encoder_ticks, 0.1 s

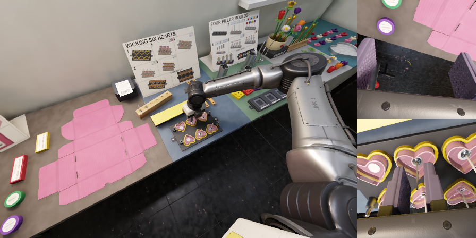R joints 95 60 -115 113 84 -70 63, 458 -319 842, -1 0 -100, -17 -99 0, 20. L joints 101 48 -93 69 95 -97 21, 620 407 1043, 0 0 -100, 0 -100 0, 94. Torso joints 264. Camera 215 -42 1399, 42 -32 -85, -61 -79 0
3131,2731,739,3333,3008,1247,2766,20,3193,2598,993,2835,3126,940,2287,94,264

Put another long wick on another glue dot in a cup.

3175,2733,741,3342,3043,1219,2762,20,3192,2598,993,2835,3126,941,2287,94,266
